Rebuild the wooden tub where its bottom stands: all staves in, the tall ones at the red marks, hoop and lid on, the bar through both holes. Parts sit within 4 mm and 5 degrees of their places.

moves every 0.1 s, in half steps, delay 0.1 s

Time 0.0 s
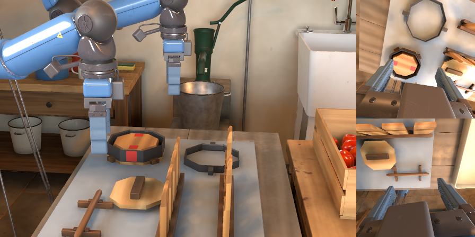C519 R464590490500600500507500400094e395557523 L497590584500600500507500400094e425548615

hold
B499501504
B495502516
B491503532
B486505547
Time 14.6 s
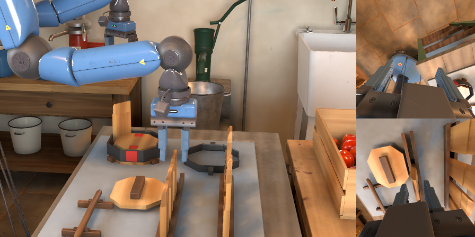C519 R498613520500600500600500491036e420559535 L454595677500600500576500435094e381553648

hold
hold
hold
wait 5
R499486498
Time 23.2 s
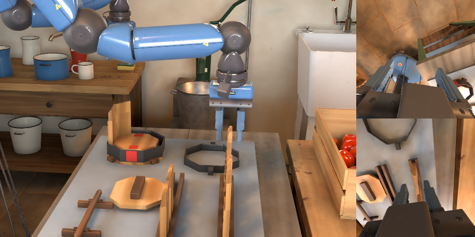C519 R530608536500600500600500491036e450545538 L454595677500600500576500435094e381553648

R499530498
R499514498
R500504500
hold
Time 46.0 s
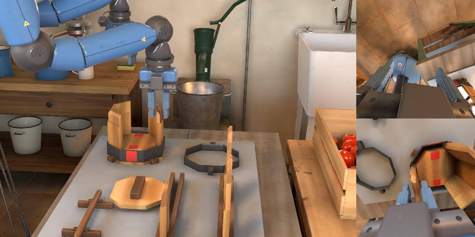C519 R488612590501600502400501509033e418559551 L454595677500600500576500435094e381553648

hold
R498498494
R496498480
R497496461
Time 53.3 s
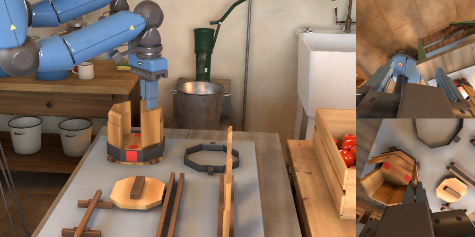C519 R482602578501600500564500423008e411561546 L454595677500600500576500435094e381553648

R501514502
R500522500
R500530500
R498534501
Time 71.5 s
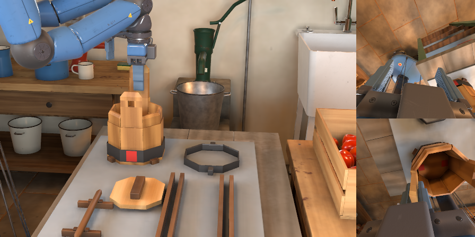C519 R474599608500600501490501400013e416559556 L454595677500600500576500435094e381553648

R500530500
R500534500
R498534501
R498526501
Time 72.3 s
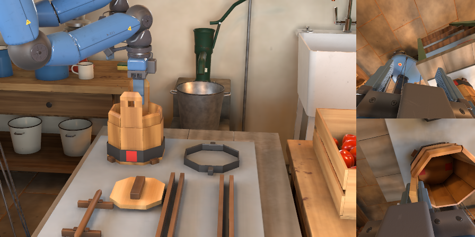C519 R474608608500600500491500400013e415559555 L454595677500600500576500434094e381553648

hold
R500504500500500500523
hold
hold
hold
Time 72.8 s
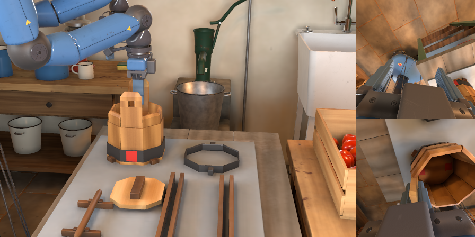C519 R474608608500600500491500400019e415559555 L454595677500600500576500435094e381553648

hold
hold
R504492499500502500500
R510484499500508500500
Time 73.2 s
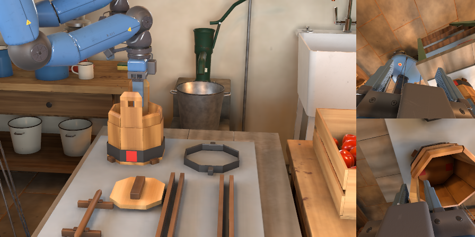C519 R474609608500600500490500400036e414559555 L454595677500600500576500435094e381553648

R527478499500516500500
R546476493500526500500
R565480479500538500500
R576490461500548500500
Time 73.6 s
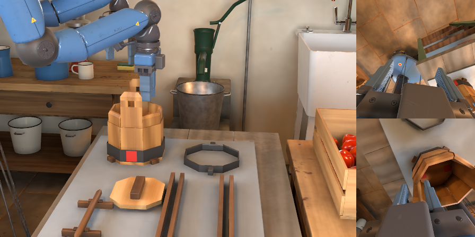C519 R482604607500600500475500403036e419558557 L454595677500600500576500435094e381553648

R581504441500558500500
R580516423500566500500
R575528412500570500500
R568538410499572498500
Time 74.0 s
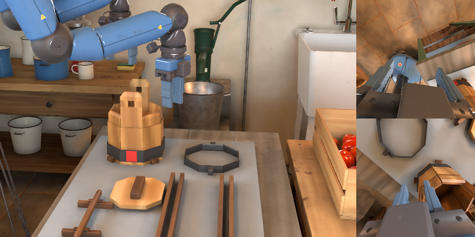C519 R499606593499600501435500424036e428555556 L454595677500600500576500434094e381553648

R563544407498574499500
R561548408498574499500
R558548411499572498500
R553546416499568498500
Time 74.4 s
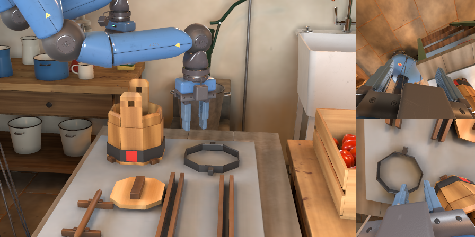C519 R513616572500600500404500471036e435553551 L454595677500600500576500435094e381553648

R543536432500556500500
R530524454500538500500
R516514475499522498500
hold
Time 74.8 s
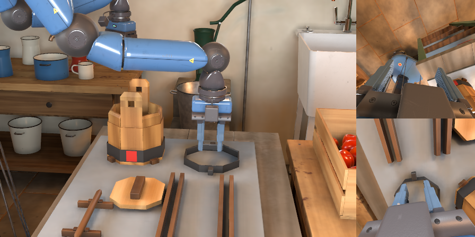C519 R521623559499600501400499508036e444549547 L454595677500600500576500435094e381553648

hold
hold
hold
R501518498
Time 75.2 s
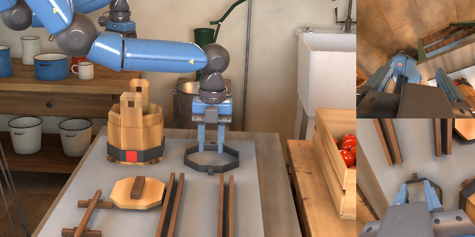C519 R521624559500600500400500509036e444549547 L454595677500600500576500435094e381553648

R501538498
R499556498498500501500
R501564498
R500552500
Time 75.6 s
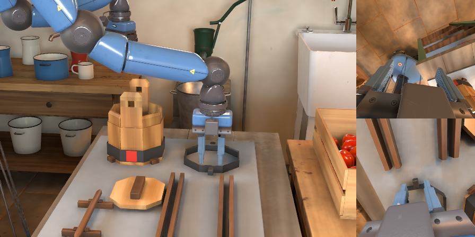C519 R522633558500600499400500509036e447547547 L454595677500600500576500434094e381553648

R501532502
R501516502
R499504502
hold
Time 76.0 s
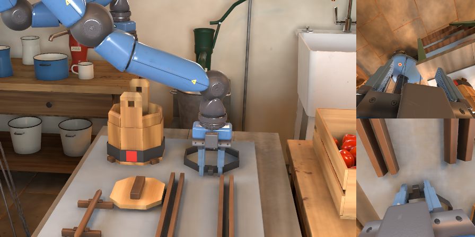C519 R522640558500600499400500509036e452543548 L454595677500600500576500434094e381553648

hold
hold
R501500502500500500464
hold
hold
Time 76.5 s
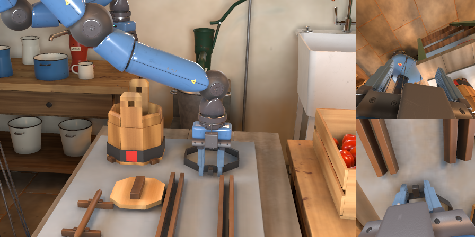C519 R522640559500600499400500509036e452543548 L454595677500600500576500434094e381553648

R500498500
hold
hold
hold
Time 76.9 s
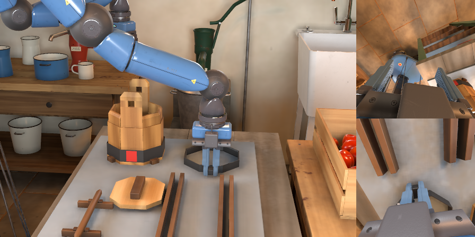C519 R522640559500600499400500509014e452543548 L454595677500600500576500435094e381553648

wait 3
R500492500
R501480502500498500500
R500458506500492500500
R498440509500484500500
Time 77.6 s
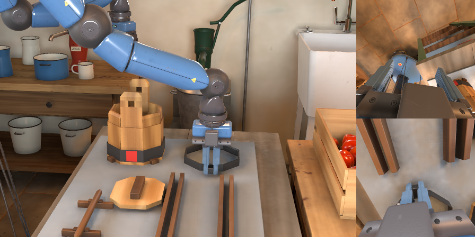C519 R522638559500600499400500509013e451544548 L454596677500600500576500435094e381553648

R498420513500472500500
R497406520498462501500
R496402524498454499500
R496400528498448499500
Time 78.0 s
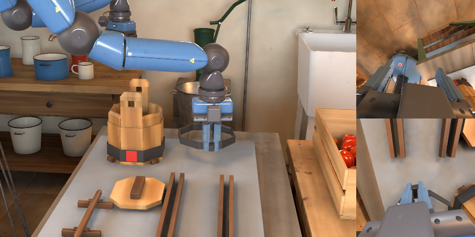C519 R521622562500600497401500488013e444549549 L454595677500600500576500435094e381553648

R492402529496442499500
R488406532496440499500
R480414533496440499500
R473420535498438499500
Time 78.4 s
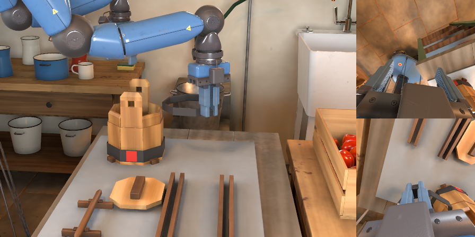C519 R520600568504600495415500448013e441550551 L454595677500600500576500435094e381553648

R462432540497436497500
R451446545497438497500
R438464551497440497500
R429480556499444498500
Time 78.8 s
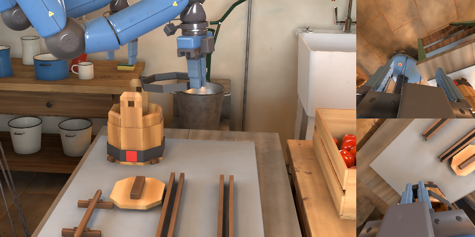C519 R512586577509599494448500414013e435553554 L454595677500600500576500435094e381553648

R431494551499452498500
R441500540499462498500
R456504527500474500500
R471506517501484502500
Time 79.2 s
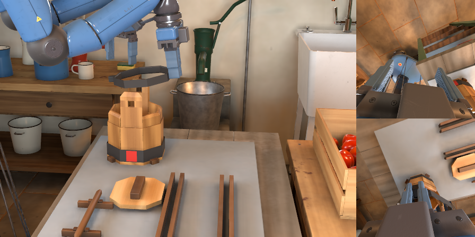C519 R498583587514599497483499401013e424557554 L454595678500600500576500435094e381553648

R486502508
hold
hold
R500498500501500502500
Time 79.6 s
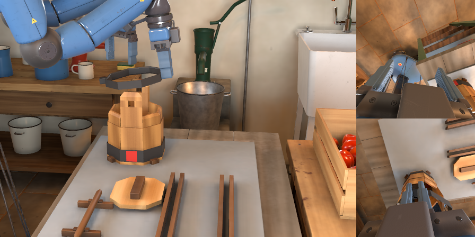C519 R494584590514599498490500400013e422557554 L454595677500600500576500434094e381553648

hold
R500502500502498501500
R500508500
R499512498
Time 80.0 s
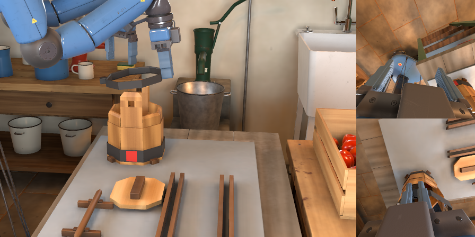C519 R494585590514599499491500400013e422557554 L454595677500600500576500435094e381553648

R499514498
R500520500500500500500
R498528501
R498536499500500500500
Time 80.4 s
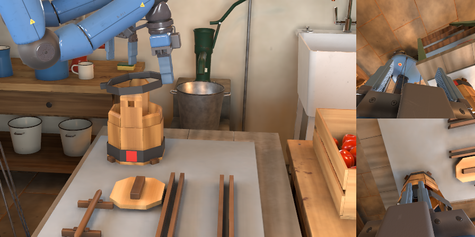C519 R494589590514599499491501400013e420558553 L454595677500600500576500435094e381553648

R498542499
R498544501
R501544502
R500542500
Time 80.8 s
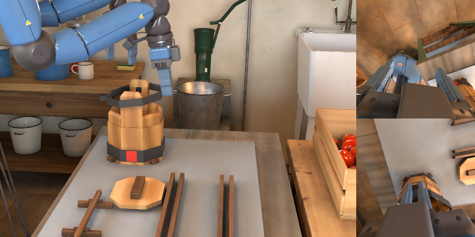C519 R494597590514599499491501400013e418559552 L454595677500600500576500435094e381553648

R500538500
R500536500
R502534501
R504532499
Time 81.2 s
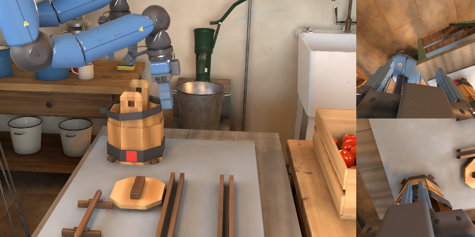C519 R494606590513599499491501400013e417559551 L454595677500600500576500435094e381553648

R502530499
R502528499
R502526501
R504520507500490494500
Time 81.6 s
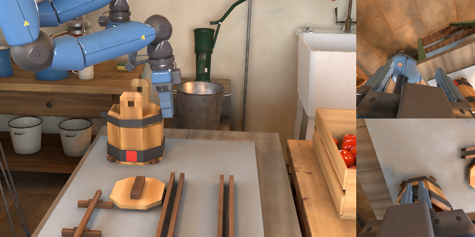C519 R494612590512599500491501400014e418559551 L454595677500600500576500435094e381553648

R504514513500482494500
hold
R501510502501496498500
R499508490501512498500
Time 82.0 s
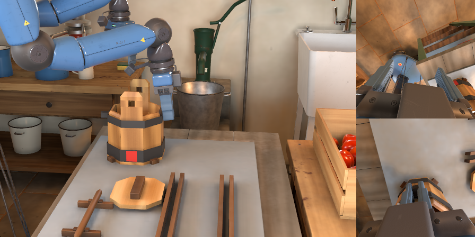C519 R495614591513599500497501400014e418559551 L453595677500600500576500434094e381553648

R498508480501526498500
R498508478499526498500
R496508487499516498500
R500506500499498498500
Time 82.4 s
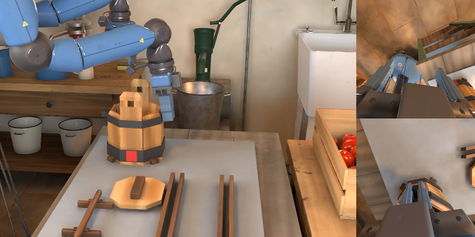C519 R495614589514599499486501401014e417559550 L454595678500600500576500435094e381553648

R501506512499484498500
R501506512500484500500
hold
hold
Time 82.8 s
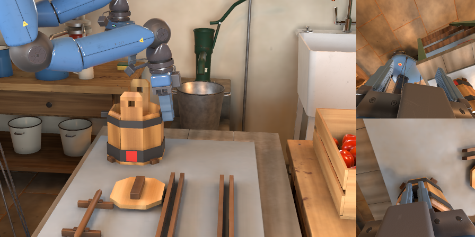C519 R495614590514599499491501400014e417559551 L454595677500600500576500434094e381553648

R501508502501496498523
hold
R501508502499498498500
hold
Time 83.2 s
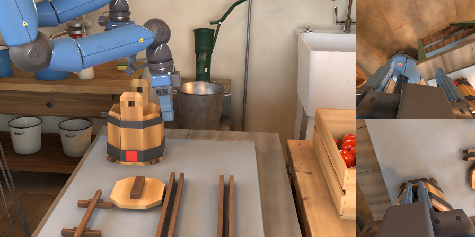C519 R495614590514599500492501400013e417559551 L453595677500600500576500434094e381553648

hold
hold
R502498499
R512492499500498500500
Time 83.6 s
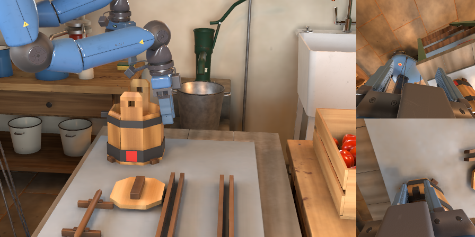C519 R495615590515599499493501400036e417559551 L454596677500600500576500435094e381553648

R524490497500494500500
R538488489501488502500 L500500500
R545486477501480504512
R533486455499466504500
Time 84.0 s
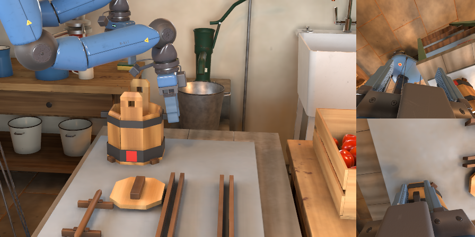C519 R500613589514599500497501400036e421558552 L454595677500600500576500435094e381553648

R510492435499454504500
R484502415499442504500
R463510398497432505500
R446518391495424505500
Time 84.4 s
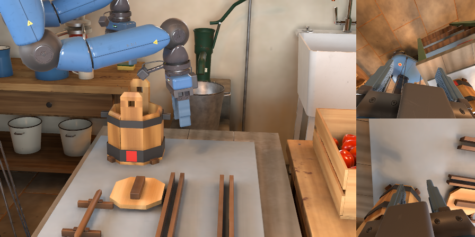C519 R503612575510599504530501405048e421558548 L454596678500600500576500434094e381553648

R439522389495420505500
R439526389493418506500
R439526389493418504500
R441524394492422502500
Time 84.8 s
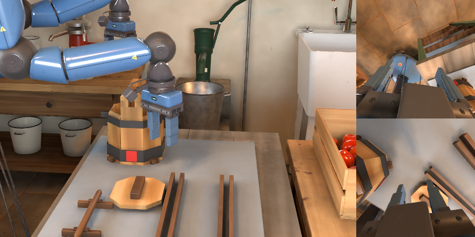C519 R490616551503600505578501438048e409561541 L454595677500600500576500434094e381553648

R445522403492430502500
R460516426494448500500
R476510453496466499500
R490504478496482501500
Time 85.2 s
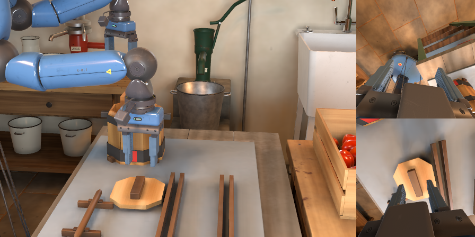C519 R479621531500600502599500484048e399562539 L454595677500600500576500435094e381553648

hold
R500500500
hold
R499502498
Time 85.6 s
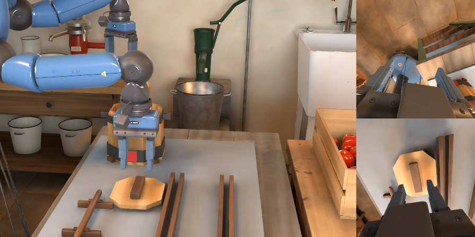C519 R478621528500600500600500492048e399562539 L454595678500600500576500435094e381553648

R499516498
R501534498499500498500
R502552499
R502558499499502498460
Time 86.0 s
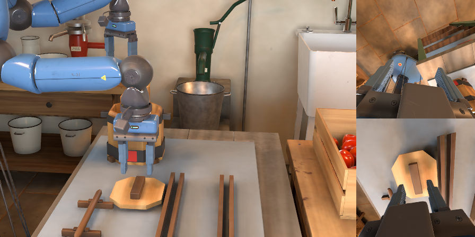C519 R478625528500600500600500492048e399562539 L454595677500600500576500434094e381553648

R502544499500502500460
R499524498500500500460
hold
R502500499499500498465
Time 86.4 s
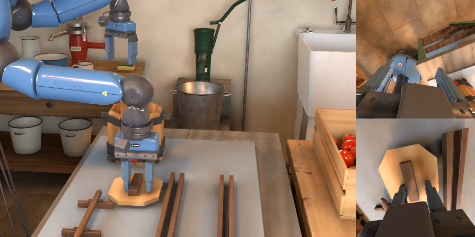C519 R478635528500600500600500491035e400562539 L454595678500600500576500434094e381553648

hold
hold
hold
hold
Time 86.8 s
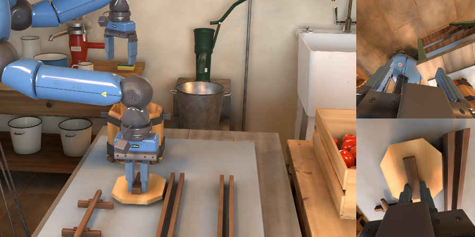C519 R478635528500600500600500491021e400562539 L454595678500600500576500435094e381553648

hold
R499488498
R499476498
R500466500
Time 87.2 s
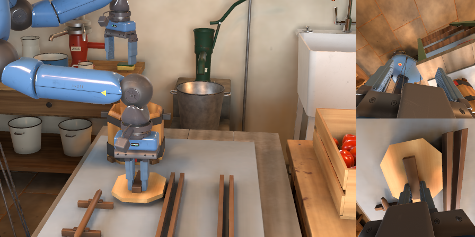C519 R478633528501600500600499491021e400562539 L454595678500600500576500435094e381553648

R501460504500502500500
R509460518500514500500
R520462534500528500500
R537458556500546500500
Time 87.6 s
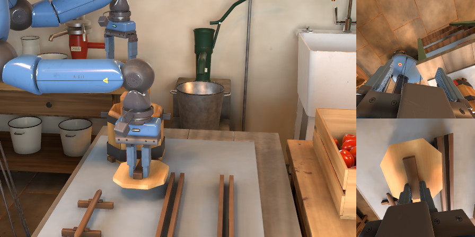C519 R479625530501600499599499483021e399562539 L454595677500600500576500434094e381553648

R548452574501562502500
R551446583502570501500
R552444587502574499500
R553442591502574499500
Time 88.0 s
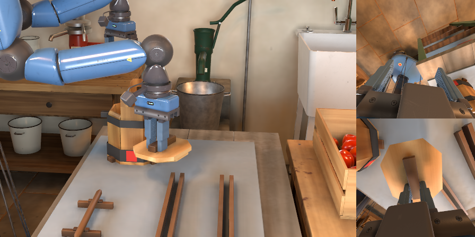C519 R490614546500600499580499441021e408561540 L454595677500600500576500435094e381553648

R549442592502574499500
R541446592502570499500
R529456596502566499500
R511468595502560499500
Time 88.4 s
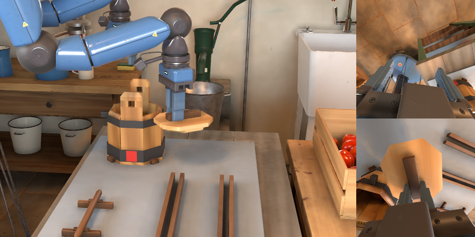C519 R500603567500600499538499408021e422558546 L454595677500600500576500434094e381553648

R492480590500554500500
R475490578500546500500
R464496562502538499500
R462500542502526499500
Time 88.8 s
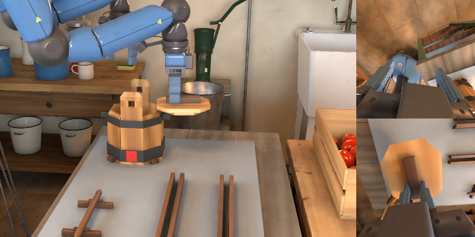C519 R497599585500600499501499400021e426556553 L454596678500600500576500435094e381553648

R469500523502516499500
R484500509
hold
hold
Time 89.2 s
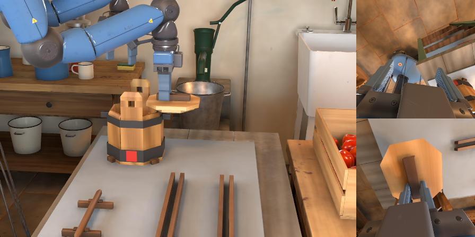C519 R492599590500600500491500400021e423557553 L454595677500600500576500435094e381553648

hold
hold
R490496501501500510500
R480494502502500520500
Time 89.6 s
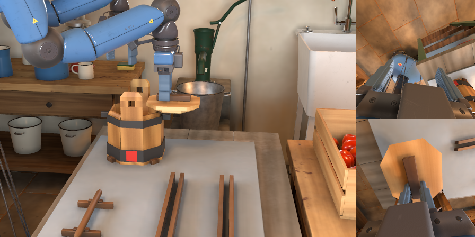C519 R492600590499600500491500400021e423557553 L454596678500600500576500434094e381553648

R478494502502500522500
R482496503501500518500
R490498501
R496498499501500502500
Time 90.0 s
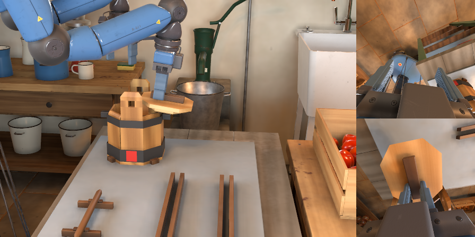C519 R488599590484599501491500400021e426556554 L454595678500600500576500435094e381553648

R498498501
hold
hold
R500500500
R498500501
